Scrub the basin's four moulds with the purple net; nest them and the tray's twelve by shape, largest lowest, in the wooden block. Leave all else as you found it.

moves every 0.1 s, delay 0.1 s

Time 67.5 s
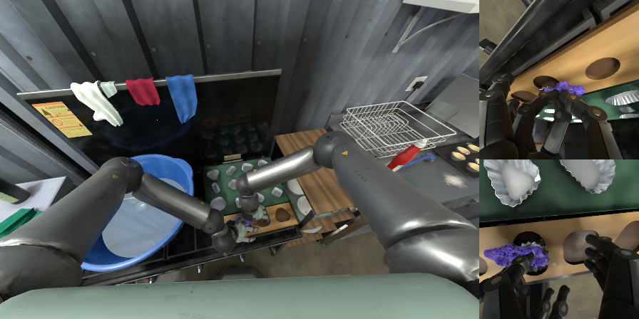C551 R516695317515599503596484521082t500450645i523550647m500550647r477550647e562576320 L501692307523587544411500546000t500509645i523423645m500494648r477423645e422589308 E498550

R518502503t500496500 L516499503
R526502505 L522499504
R519502502 L515500502
hold
hold
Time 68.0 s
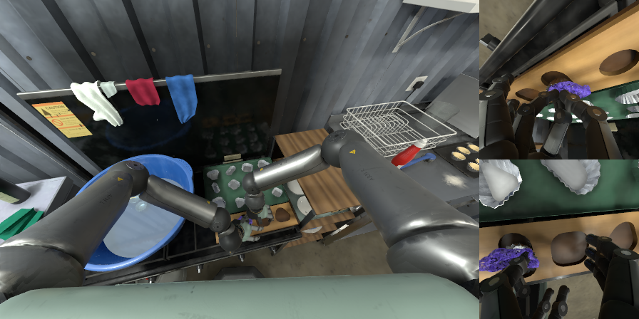C551 R522695319515599504597485521088t500444644i523550647m500550647r477550647e566575320 L506692309523587544411500546000t500509645i523423645m500494648r477423645e424592308 E498550

Rt500503501
Rt500504501
hold
Rt500504501
Rt500505501
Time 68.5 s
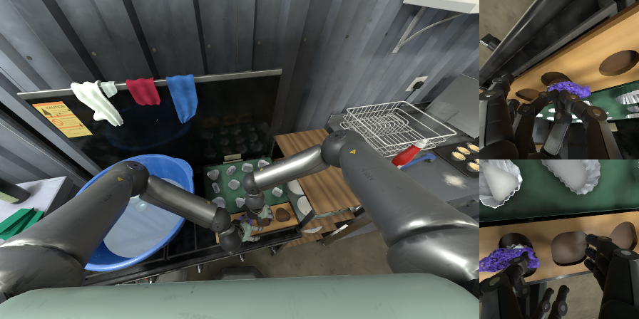C551 R522695319515599504597485521087t500445645i523550647m500550647r477550647e567575320 L506692309523587544411500546000t500509645i523423645m500494648r477423645e425592308 E498550

L501499500
Rt500505501 L501500500
hold
Rt500505501
hold
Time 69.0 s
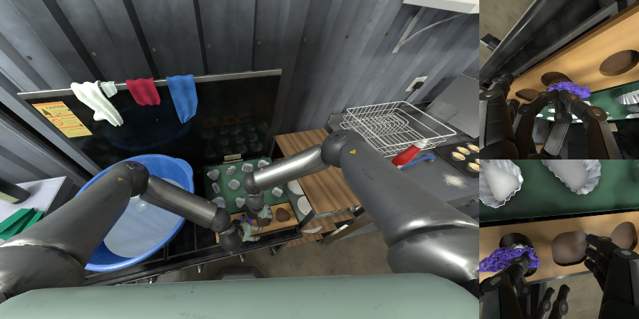C551 R522695319515599504597485521086t500446645i523550647m500550647r477550647e567575320 L507692309523587544411500546000t500509645i523423645m500494648r477423645e425592308 E498550

Rt500506500
hold
R493503497 L492499498
R480502494e472505500 L481499495e489488503
R479502494 L481499495
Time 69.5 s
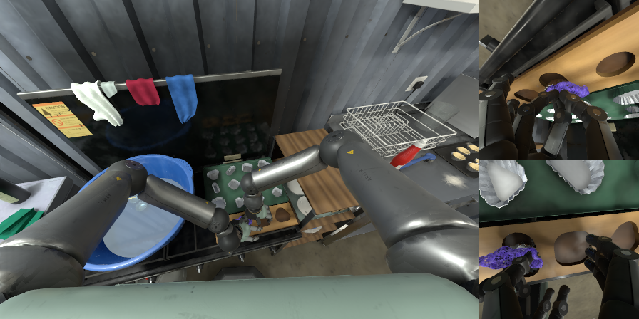C551 R520695318515599503597485521080t500452645i523550647m500550647r477550647e565575320 L504692308523587544411500546000t500509645i523423645m500494648r477423645e423592308 E498550

Rt500498501
R508502500t500495501 L507500501
R524502504t500493501 L521500504
R525502504t500493500 L520499503
Rt500496500
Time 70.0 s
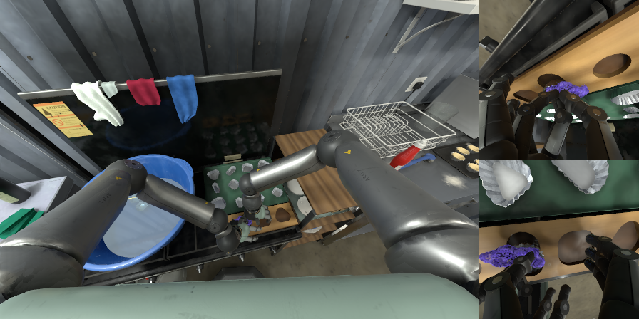C551 R521695319515599504597485521084t500449645i523550647m500550647r477550647e564575320 L506692308523587544411500546000t500509645i523423645m500494648r477423645e424591308 E498550

R495502497t500498500 L493499498
R478502494t500501500 L480500495
R478502494 L481500496
R489502496t500499500
R508503500 L507499501e507501501
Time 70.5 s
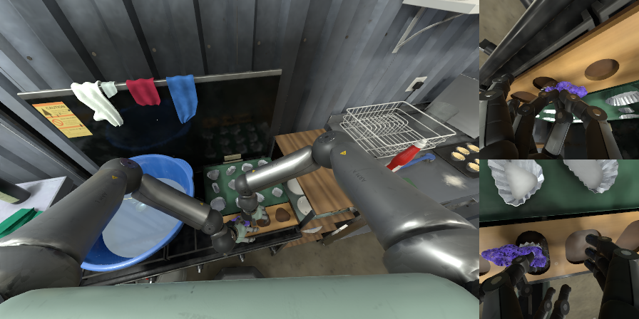C551 R516695317515599503596484521082t500450645i523550647m500550647r477550647e561576320 L501692307523587544411500546000t500509645i523423645m500494648r477423645e421589308 E498550

R523503503t500496500 L521499504e515507500
R525502504t500496500 L520500503e513508499
hold
R494502497t500500501 L493499498
R477502494t500502501 L480499495
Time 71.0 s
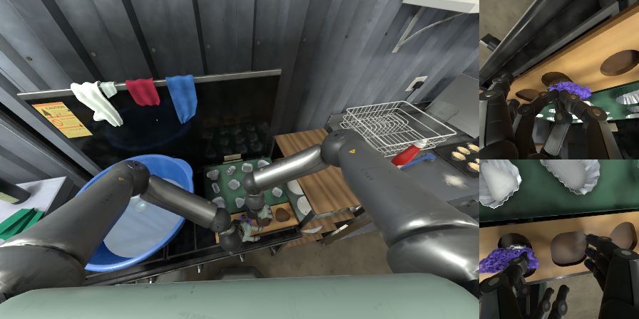C551 R522695319515599503597485521088t500444644i523550647m500550647r477550647e566575320 L506692308523587544411500546000t500509645i523423645m500494648r477423645e425592308 E498550

R477502493t500502501 L480499496
hold
R507503500 L507500501
R524503504t500495500 L521500504
R525503504t500496500 L520499503e514507500
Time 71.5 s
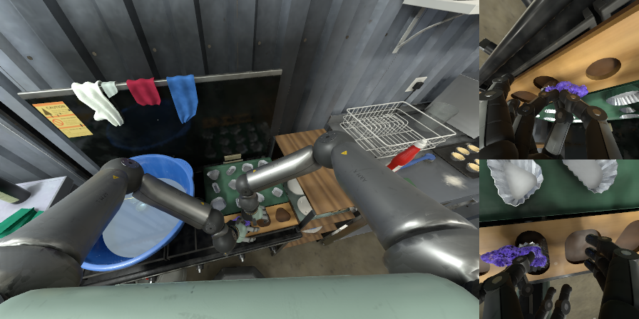C551 R518695318515599503596485521084t500449645i523550647m500550647r477550647e562576320 L503692308523587544411500547000t500509645i523423645m500494648r477423645e422590308 E498550

R514503501t500498500 L510499501
R495502497 L494499498
R478502494t500501500 L480500495t500470481
R477502494t500501500 L480499496
hold
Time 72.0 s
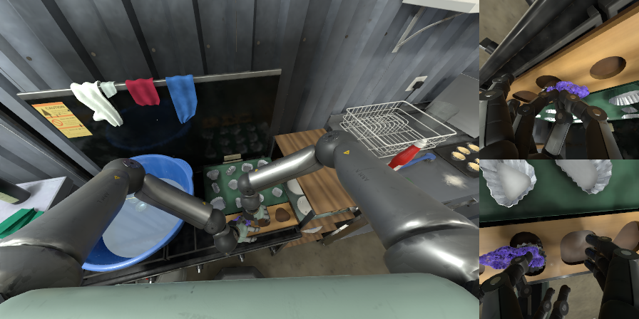C551 R516695318515599503597485521085t500448645i523550647m500550647r477550647e562576320 L501692308523587544411500546000t500508645i523423645m500494648r477423645e422590308 E498550

R508502500t500498500 L507500501
R524502503 L521500504
R525502503t500497500 L520500503
L510499501
R494502497 L493499498
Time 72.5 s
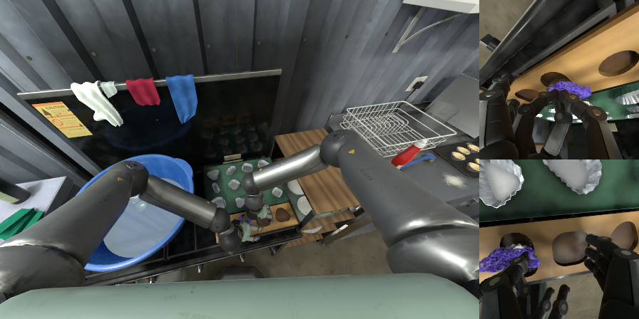C551 R522695319515599504597485521088t500445644i523550647m500550647r477550647e565575320 L506692309523587544411500546000t500508645i523423645m500494648r477423645e424592308 E498550

R478502494t500502501 L479499495e489488503
R477502494t500501501 L480500495
Rt500500501
R507503500 L507500501
R524503504t500495500 L521499504
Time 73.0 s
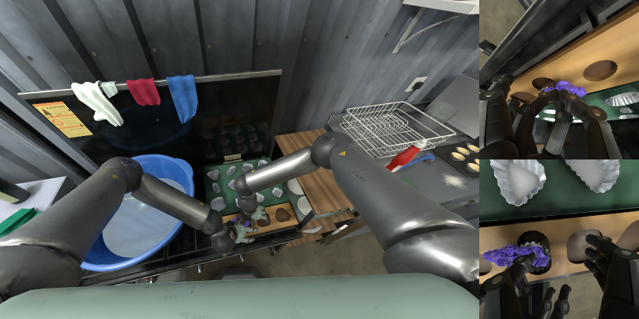C551 R516695317515599503596484521081t500451645i523550647m500550647r477550647e561576320 L501693307523587544411500546000t500508645i523423645m500494648r477423645e422589308 E498550

R525503504t500496500 L520499503
R514503501
R495502497 L494499498
R478502494t500502501 L480500495
R478502493 L480500496
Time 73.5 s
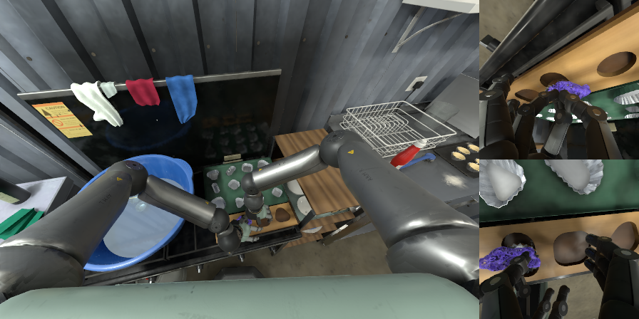C551 R519695318515599503597485521086t500446645i523550647m500550647r477550647e565575320 L504692308523587544411500546000t500508645i523423645m500494648r477423645e423592308 E498550

R490503496
R507503500t500496500 L507499501e507501501
R523503503t500493499 L521499504e515507500
R524503504t500493499 L520500503e513508499
hold
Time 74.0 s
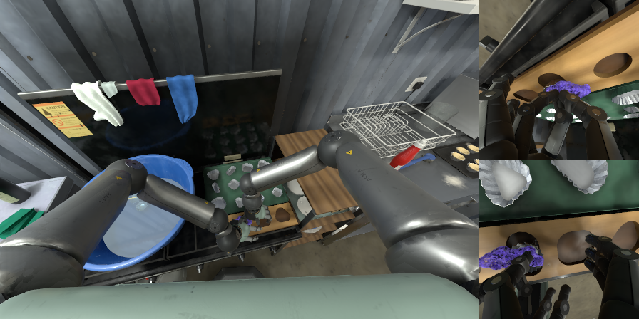C551 R521695319515599503597485521086t500446645i523550647m500550647r477550647e565576320 L506693309523587544411500546000t500508645i523423645m500494648r477423645e424591308 E498550

R494502497 L493499498
R478502494 L480499495
R478502494t500501501 L480499495
R490502496t500500501
R507502500t500496500 L507500501
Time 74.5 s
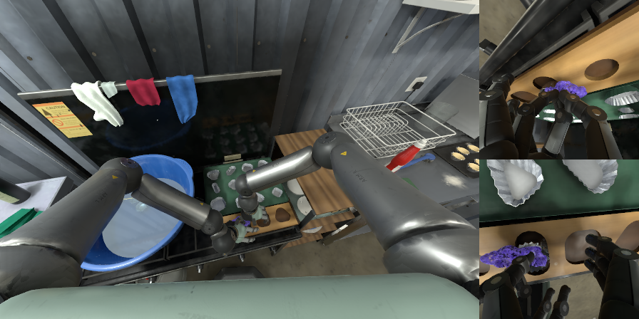C551 R516695317515599503596484521082t500450645i523550647m500550647r477550647e561577320 L501692307523587544411500546000t500508645i523423645m500494648r477423645e421589308 E498550

R524502503 L521500504
R525503504t500497500 L520500503e514508500
L510499502
R497502498 L496499499
R486502495t500504501 L486499497
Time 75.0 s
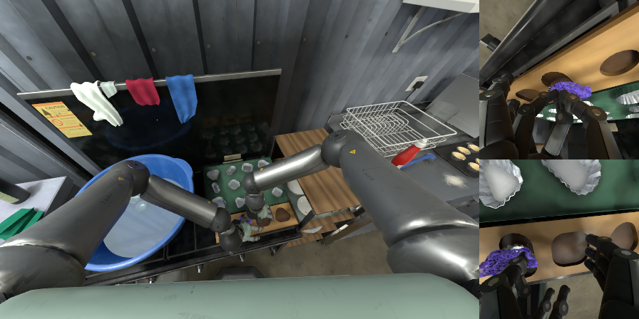C551 R521695319515599503597485521088t500445645i523550647m500550647r477550647e565575320 L505692308523587544411500546000t500508645i523423645m500494648r477423645e424591308 E498550

R487502495t500503501 L488499497
R497502497 L496499499
R503503499 L503500500
R504503499e493500500
hold
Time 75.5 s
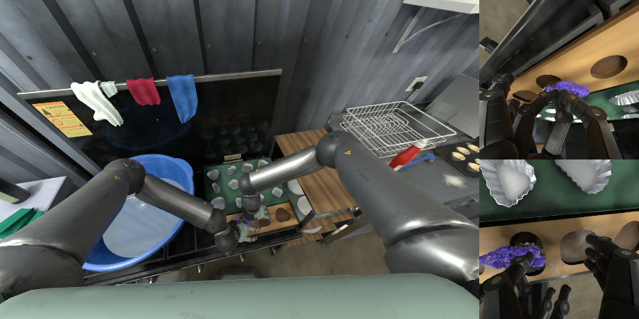C551 R519695318515599503597485521085t500448645i523550647m500550647r477550647e563576320 L503692308523587544411500546000t500508645i523423645m500494648r477423645e423590308 E498550

hold
hold
hold
hold
L501493498
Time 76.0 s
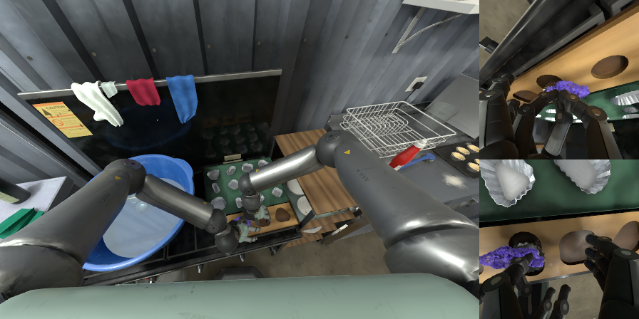C551 R519695318515599503597485521085t500447645i523550647m500550647r477550647e563575320 L503693308523587544411500546000t500508645i523423645m500494648r477423645e423591308 E498550

L501486496
L501482495
L501481495
Rt500501500 L501481494e496501499
L501482494
